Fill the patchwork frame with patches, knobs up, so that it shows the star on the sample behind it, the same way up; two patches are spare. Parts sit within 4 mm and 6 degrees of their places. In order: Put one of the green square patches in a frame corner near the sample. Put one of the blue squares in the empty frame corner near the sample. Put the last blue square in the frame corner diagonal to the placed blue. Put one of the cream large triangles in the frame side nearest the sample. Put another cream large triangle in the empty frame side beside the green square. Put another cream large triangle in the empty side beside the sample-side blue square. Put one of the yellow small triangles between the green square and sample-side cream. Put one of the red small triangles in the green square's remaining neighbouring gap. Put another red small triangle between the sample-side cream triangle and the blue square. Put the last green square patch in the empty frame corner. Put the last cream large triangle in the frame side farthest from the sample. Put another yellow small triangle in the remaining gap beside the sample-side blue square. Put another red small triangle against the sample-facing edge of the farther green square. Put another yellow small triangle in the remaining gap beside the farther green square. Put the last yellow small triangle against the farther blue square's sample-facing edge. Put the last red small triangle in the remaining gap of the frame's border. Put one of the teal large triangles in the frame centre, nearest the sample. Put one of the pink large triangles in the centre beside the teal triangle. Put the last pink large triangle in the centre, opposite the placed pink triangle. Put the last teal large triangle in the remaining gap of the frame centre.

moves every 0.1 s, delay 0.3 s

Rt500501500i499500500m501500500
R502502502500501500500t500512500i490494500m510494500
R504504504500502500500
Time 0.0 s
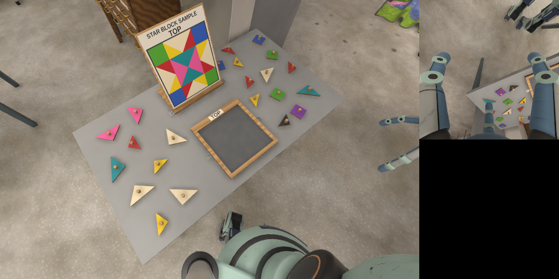C567 R628617293500600501406500535142t500418647i571541647m429541647e573508244 E521567

R512512512500506500500t500510499i491495499m509495499
R521521522500510500500t500507499i491495499m509495499
R529529530500514500500t500506500i490494500m510494500
R533533534500516500500t500505500i490494500m510494500
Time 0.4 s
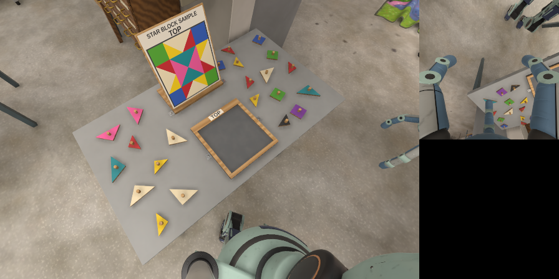C567 R629619295500600501407500537125t500429647i561535647m439535647e574509246 E521567

R535535535500517499500t500506500i489494500m511494500
R534534535500517499500t500507500i490494500m510494500
R532533534500517499500t500508500i490494500m510494500
R531531532500516499500t500509500i490494500m510494500
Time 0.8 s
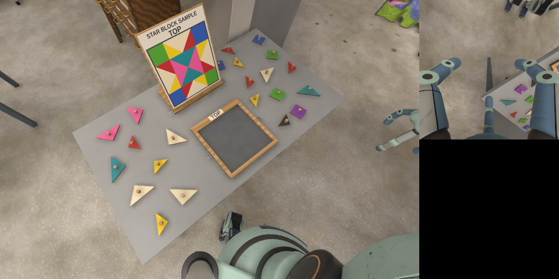C567 R640630306499600500416499554105t500436647i551529647m449529647e587519258 E521567

R523523524501512499500t500509500i490494500m510494500
R513513514501507499500t500509500i490494500m510494500
R506505506t500512500i489494500m511494500
R502502502t500512500i489494500m511494500
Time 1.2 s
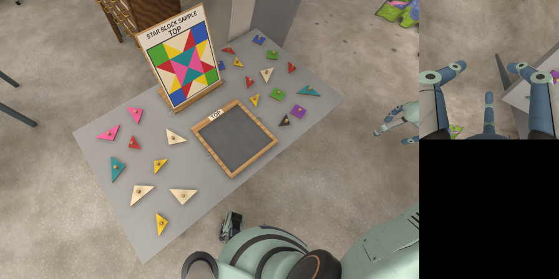C567 R655645322499600499433500574076t500448646i537521647m463521647e600536270 E521567

Rt500512500i491495500m509495500
Rt500512500i495497500m505497500
Rt500512500i497498500m503498500
Rt500503499i494497498m506497498
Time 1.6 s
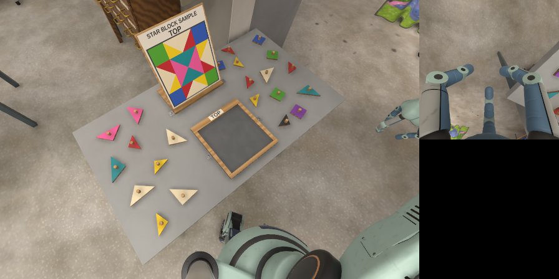C567 R658648325500600500436500577051t500460647i526515647m474515647e603541273 E521567

Rt500501500i499499500m501500500
Rt500504499i495497498m505497498 B501499502
Rt500512497i489493495m511493495 B504496508
Rt500503501i502501501m498501501 B508492517
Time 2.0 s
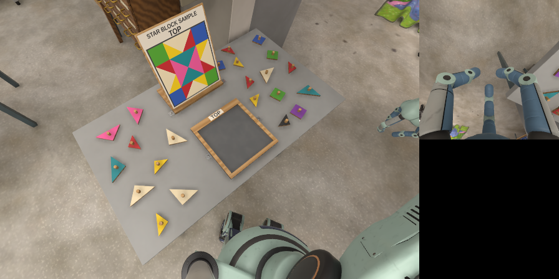C567 R657648324500600500436500577031t500472646i519511646m481511646e603541273 E521567

B512487525
B517483534
Rt500499500 B520480541
B524478548
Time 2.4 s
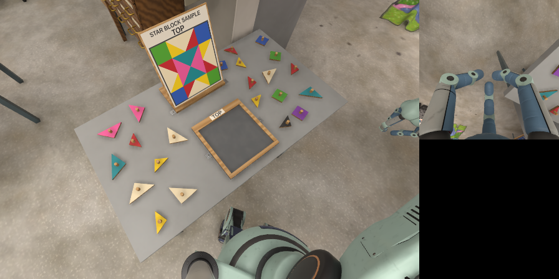C567 R658647325500600500436500577021t500479646i515508645m485509645e603541272 E521567

B527475554
B530471561
B533469565
B535467569
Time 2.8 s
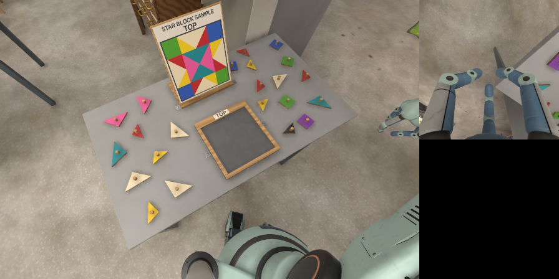C566 R658647325500600500436500577030t500477647i520511647m480511647e602541272 E521567

B537466572
B538466574
B539465577
B539465577
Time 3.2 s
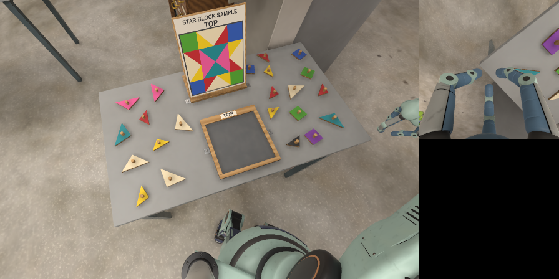C567 R657648325500600500436500577030t500477647i520511647m480512647e601541271 E521567

B539465577
B537466574
B536466572
B535467569
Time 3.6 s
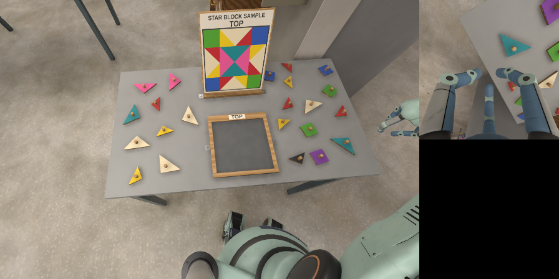C567 R657648325500600500436500577030t500477647i520511647m480512647e601541271 E521567

B533470565
B530472560
B527474555
B524477548
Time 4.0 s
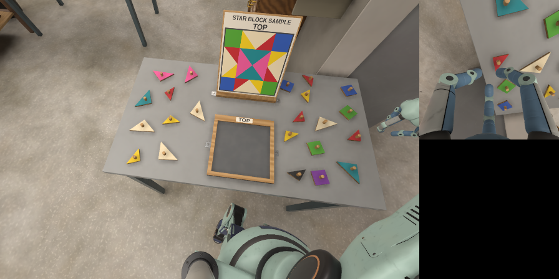C567 R657648325500600500436500577030t500477647i520511647m480512647e601541271 E521567

B520480542
B516484533
B512488525
B508492517
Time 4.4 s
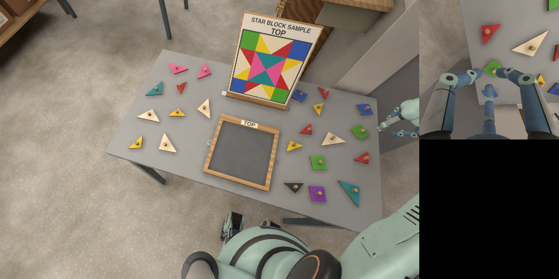C567 R657648325500600500436500577030t500477647i520511647m480512647e602541272 E521567

B504496509
hold
hold
hold
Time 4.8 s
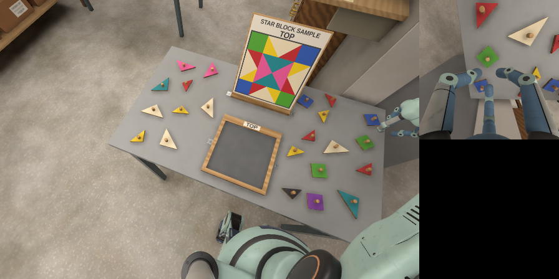C567 R657648324500600500436500577030t500477647i520511647m480512647e602541273 E521567

hold
R501501500
R501505499
R502511498500501500500
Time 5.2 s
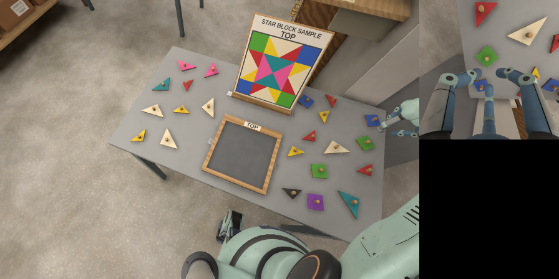C567 R658647324500600500436500577030t500477647i520511647m480512647e603541273 E521567

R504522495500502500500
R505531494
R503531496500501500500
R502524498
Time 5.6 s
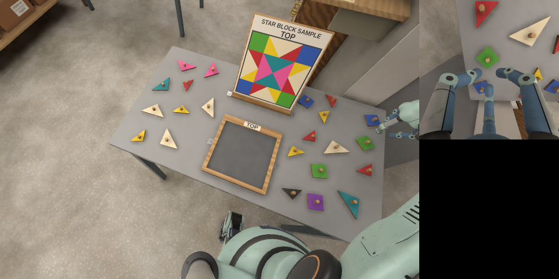C567 R658650324500600500436500577030t500477647i520511647m480512647e604542273 E521567

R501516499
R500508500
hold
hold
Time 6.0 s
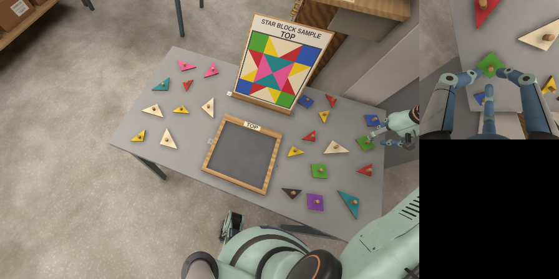C567 R660663322500600500438500578030t500477647i520511647m480512647e607548275 E521567

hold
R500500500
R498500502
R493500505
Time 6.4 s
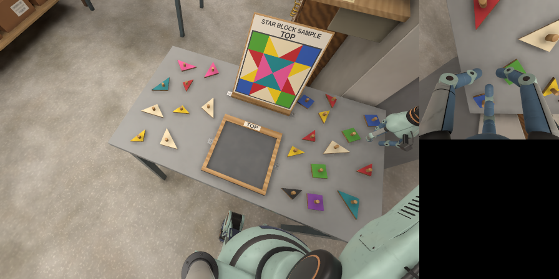C567 R660664322500600500438500578030t500477647i520511647m480512647e608549276 E521567

R485500511
R476500518
R475500518
R481500514
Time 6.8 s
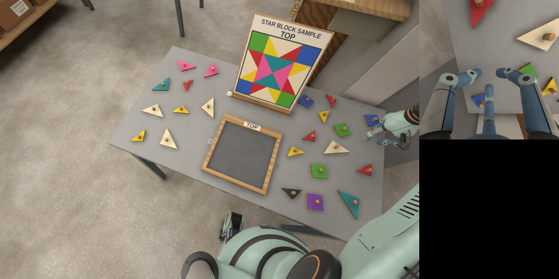C567 R658664323500600500438500578030t500477647i520511647m480512647e607549276 E521567

R490500507
hold
hold
hold
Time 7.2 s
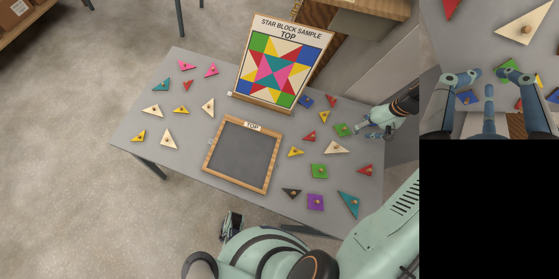C567 R648664330500600500438501578030t500477647i520511647m480512647e602548280 E521567

R497500503
R492500507
R484500513501500500500
R479500516
R482500514
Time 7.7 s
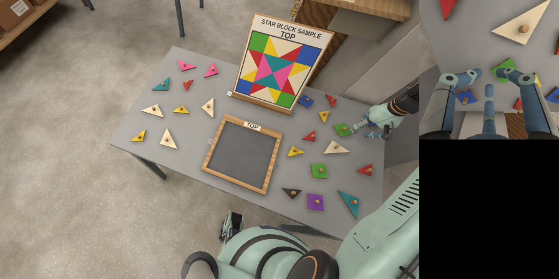C567 R647664331500600500438500578030t500477647i520511647m480512647e601548280 E521567

R489500509
R495500504
hold
hold
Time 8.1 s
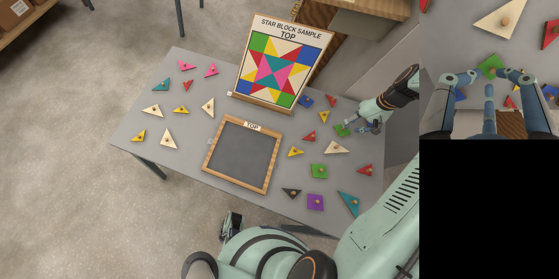C567 R640664337500600500438500579030t500477647i520511647m480512647e598548283 E521567

R500508500t500505500i495498500m505497500
R499515500
R499518499t500505500i495497500m505497500
R500515499t500505500i495497500m505497500
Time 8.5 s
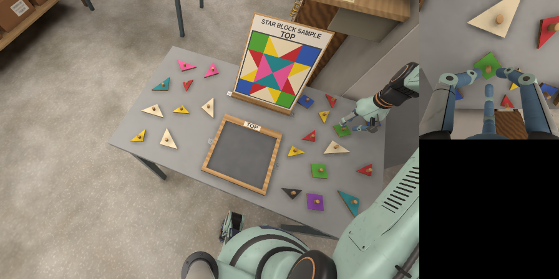C567 R639664338500600500438500578030t500477647i520511647m480512647e597548283 E521567

R500510500t500505500i495497500m505497500
R500505500t500505500i495497500m505497500
Rt500505500i495497499m505497499
Rt500503500i495497499
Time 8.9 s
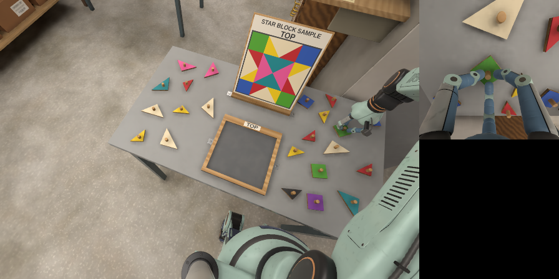C567 R639671337500600500438500578018t500483647i514509647m485508647e598551285 E521567

Rt500503498i494497497m506497497
Rt500507495i490494493m511494493
R500494500t500511494i486491491m515491491
R500486500i487492491m514492491
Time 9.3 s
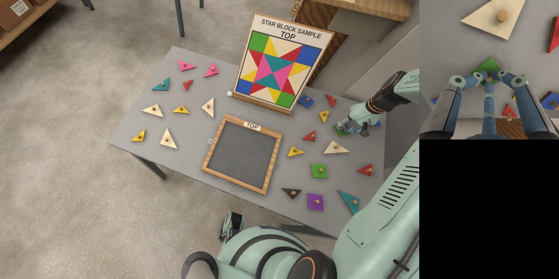C567 R639672337500600500438500578009t500487647i511506648m489506647e599552285 E521567

R498475500
R493468500500501500500i487493492
R479472500500504500500
R464482500499506500500
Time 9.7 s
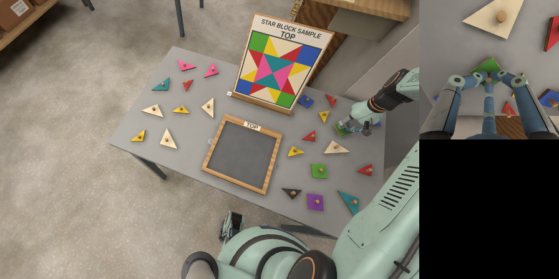C567 R639669338500600501438500578007t500488646i510505646m490505646e598550284 E521567

R450491501499508500500
R440497502500509501500
R437500501500509501500
R436500501500510500500
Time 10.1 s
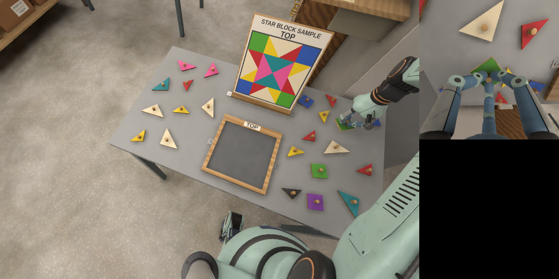C567 R630658337500600500442500581007t500488646i510506646m490505646e591541282 E521567

R437499501500510500500
R437500501500510501500
R436500501500510501500
R438500501500510501500
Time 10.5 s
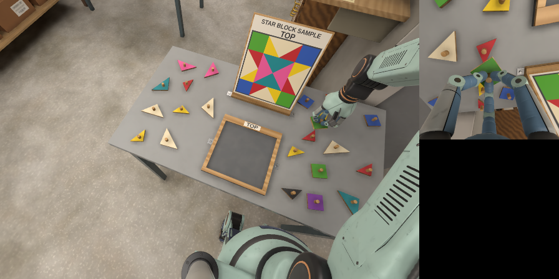C567 R603657338501600500454500589007t500488646i510506646m490505646e578533282 E521567

R436500501500511501500
R436500501500511501500
R436500501500510500500
R437500501500510500500
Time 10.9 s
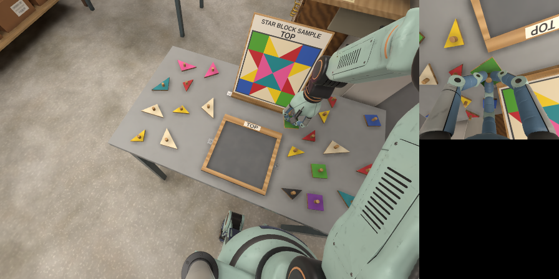C567 R576657338500600500468500595007t500488646i509506646m490505646e565529282 E521567

R437500501500510501500
R439501501500510501500
R446505501500509501500
R457510501500507501500
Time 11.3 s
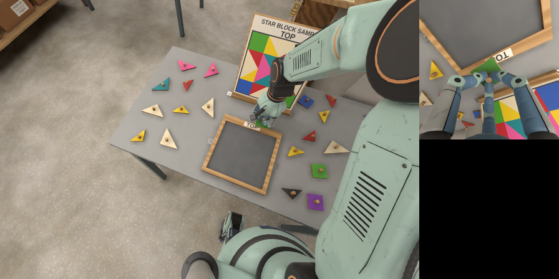C567 R548657338501600500483500599007t500488646i509506646m490505646e552528282 E521567

R473517501500504501500
R488520501500502501500
R497516500i488492493
R499510500
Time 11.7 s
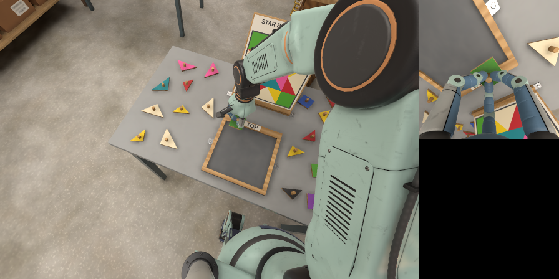C567 R525659338500600500496500600007t500488646i509506646m490505646e541530284 E521567

R500505500
hold
Rm512492492
hold
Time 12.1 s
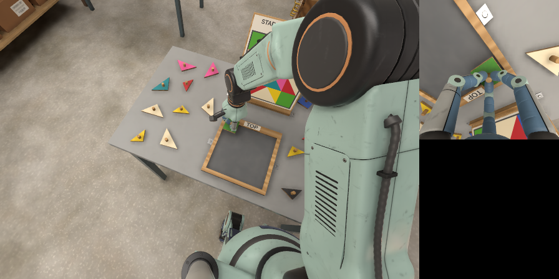C567 R521666338500600500498500600007t500488646i510505646m490505646e538535288 E521567

hold
R499501498
R499502496500499500500
R499503496
R499504499
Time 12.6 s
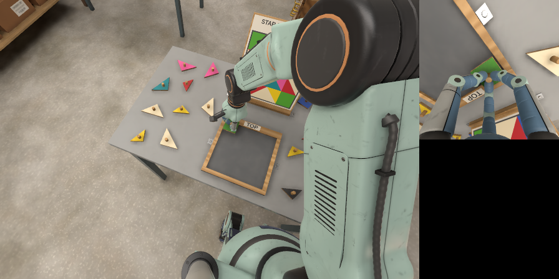C567 R521667338500600500498500600007t500488646i510505646m490505646e538535288 E521567

R500505500
R500505501
R499505502
R499504502
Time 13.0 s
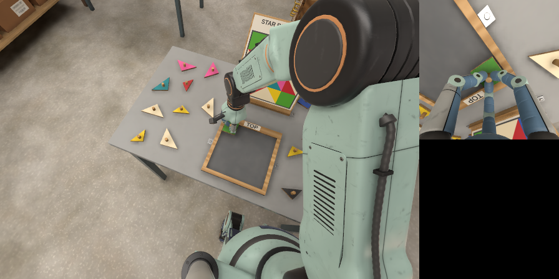C567 R521668337500600500497500600007t500488646i510505646m490505646e538535288 E521567

R499503502
hold
hold
hold
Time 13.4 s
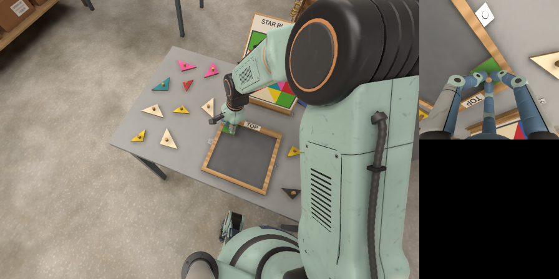C567 R521670338500600500497500600007t500488646i510505646m490505646e537537290 E521567

R500501500t500506498i494496497m506496497
Rt500501500i499500500m501500500
Rt500498500i502501500m498501500
R500500500t500496500i504502500m497502500
R500495500t500490499i510506499m490506499
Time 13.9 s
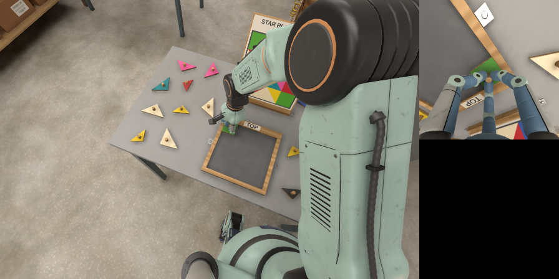C567 R521670338500600500497500600008t500487647i510505647m490505647e537537290 E521567

R501488500t500490500i509506500m491506500
R502478500t500494500i506504500
R507471500t500499500
R520474500m499500500
R535484499
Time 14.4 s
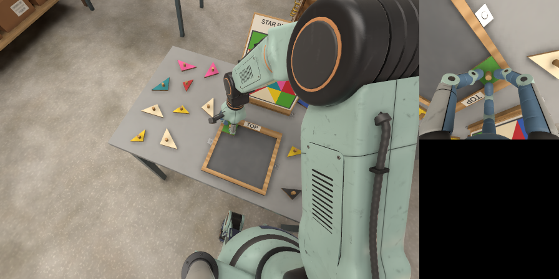C567 R521668338500600500497500600026t500478646i518510646m482510646e538535288 E521567

R550492499500501499500
R558498500
R562500501
R563500501500501500500
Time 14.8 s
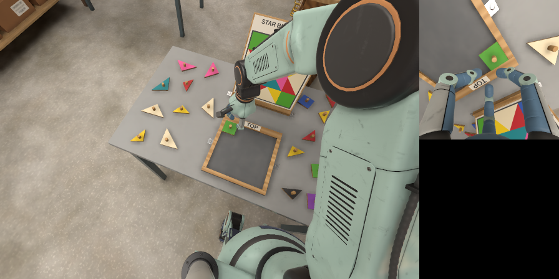C567 R527658338500600500497500600031t500476647i520512646m480512646e543529283 E521567

R562500502501501499500
R561500502
R560500503500501499500
R562500504500502499500
